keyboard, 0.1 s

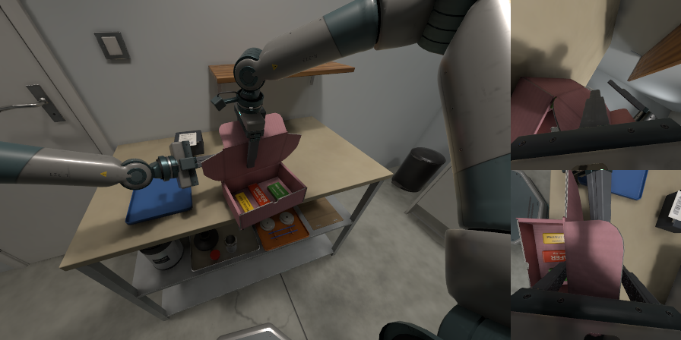R -33 335 486, -10 98 18, -33 -20 92, 100. L -91 344 471, 80 21 56, -20 -79 58, 0. Base. Camera 485, 0 65 76, 100 0 0

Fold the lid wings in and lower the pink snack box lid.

R> d1 r5 s2 k2 q1 j1 L> a5 r2 w7 k2 l1
